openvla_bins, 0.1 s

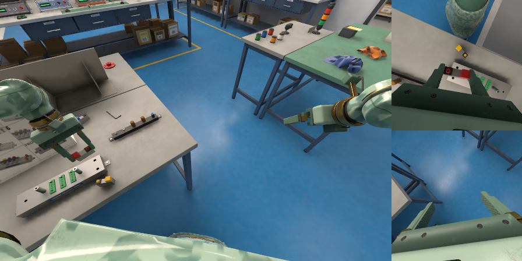R 360 -32 485, -4 9 100, 100 -4 5, 110. L -389 72 502, 24 75 62, -69 57 -43, 55. Base. Camera 602, 0 -62 -78

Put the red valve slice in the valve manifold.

128 128 128 128 128 128 255 123 131 125 124 145 153 105 128 128 128
